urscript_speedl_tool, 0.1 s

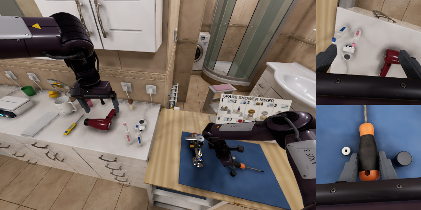R 432 705 283, 62 77 -17, -25 -1 -97, 35. L -227 330 344, 0 100 0, -100 0 0, 110. Base. Camera 731, 0 66 75, 100 0 0

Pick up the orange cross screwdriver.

speedl(in_tool([-0.004, 0.000, -0.005, 0.04, -0.02, 0.03]), a=5) # right
rq_move(181) # right
speedl(in_tool([0.000, 0.000, 0.000, 0.00, 0.00, 0.00]), a=5) # left
rq_move(0) # left
set_base([0.000, 0.000, 0.00])
